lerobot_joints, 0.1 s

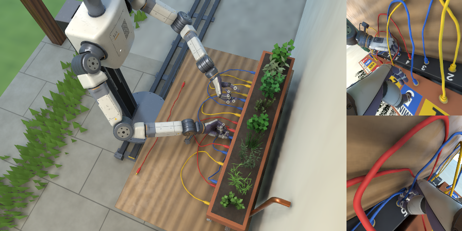R joints 31 29 -47 69 40 -16 -109, 709 -203 43, 97 -16 -17, 4 84 -55, 0, tips 17 45 124, 26 58 127, 6 49 123, -10 41 61, -22 40 56. L joints 46 15 -60 81 16 -38 -79, 703 -18 172, 99 4 -16, 6 83 55, 27, tips 15 -26 124, 24 -68 125, 6 -68 125, -10 -40 66, -21 -39 59. Torso joints 781. Base. Camera 746 -736 1422, -23 37 -90, 94 32 -10
{"right_j1.pos": 31.0, "right_j2.pos": 28.8, "right_j3.pos": -46.7, "right_j4.pos": 69.5, "right_j5.pos": 39.9, "right_j6.pos": -15.7, "right_j7.pos": -109.2, "right_grip.pos": 0, "right_thumb_x.pos": 17.2, "right_thumb_y.pos": 44.8, "right_thumb_z.pos": 124.0, "right_index_x.pos": 25.8, "right_index_y.pos": 57.6, "right_index_z.pos": 127.1, "right_middle_x.pos": 5.8, "right_middle_y.pos": 49.3, "right_middle_z.pos": 122.9, "right_ring_x.pos": -9.8, "right_ring_y.pos": 40.9, "right_ring_z.pos": 61.5, "right_little_x.pos": -21.5, "right_little_y.pos": 39.9, "right_little_z.pos": 55.8, "left_j1.pos": 45.7, "left_j2.pos": 15.1, "left_j3.pos": -60.2, "left_j4.pos": 80.7, "left_j5.pos": 15.8, "left_j6.pos": -37.8, "left_j7.pos": -78.7, "left_grip.pos": 28, "left_thumb_x.pos": 14.7, "left_thumb_y.pos": -26.0, "left_thumb_z.pos": 124.1, "left_index_x.pos": 23.8, "left_index_y.pos": -67.6, "left_index_z.pos": 125.2, "left_middle_x.pos": 6.0, "left_middle_y.pos": -67.6, "left_middle_z.pos": 125.0, "left_ring_x.pos": -9.5, "left_ring_y.pos": -40.4, "left_ring_z.pos": 65.7, "left_little_x.pos": -20.9, "left_little_y.pos": -38.6, "left_little_z.pos": 59.1, "t1.pos": 781.1, "forward.pos": 0.0, "left.pos": 0.0, "turn_left.pos": 0.0}

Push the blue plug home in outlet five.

{"right_j1.pos": 33.9, "right_j2.pos": 28.3, "right_j3.pos": -49.2, "right_j4.pos": 65.9, "right_j5.pos": 42.7, "right_j6.pos": -13.3, "right_j7.pos": -110.6, "right_grip.pos": 0, "right_thumb_x.pos": 16.1, "right_thumb_y.pos": 50.0, "right_thumb_z.pos": 122.2, "right_index_x.pos": 22.6, "right_index_y.pos": 49.3, "right_index_z.pos": 124.6, "right_middle_x.pos": 6.3, "right_middle_y.pos": 50.8, "right_middle_z.pos": 124.0, "right_ring_x.pos": -9.8, "right_ring_y.pos": 40.9, "right_ring_z.pos": 61.5, "right_little_x.pos": -20.8, "right_little_y.pos": 40.0, "right_little_z.pos": 55.0, "left_j1.pos": 46.1, "left_j2.pos": 14.7, "left_j3.pos": -60.4, "left_j4.pos": 79.5, "left_j5.pos": 16.4, "left_j6.pos": -37.2, "left_j7.pos": -79.1, "left_grip.pos": 28, "left_thumb_x.pos": 14.5, "left_thumb_y.pos": -25.6, "left_thumb_z.pos": 123.9, "left_index_x.pos": 23.8, "left_index_y.pos": -67.7, "left_index_z.pos": 125.1, "left_middle_x.pos": 6.1, "left_middle_y.pos": -67.7, "left_middle_z.pos": 124.8, "left_ring_x.pos": -9.6, "left_ring_y.pos": -40.5, "left_ring_z.pos": 65.6, "left_little_x.pos": -20.7, "left_little_y.pos": -38.7, "left_little_z.pos": 58.6, "t1.pos": 781.1, "forward.pos": 0.0, "left.pos": 0.1, "turn_left.pos": 0.0}
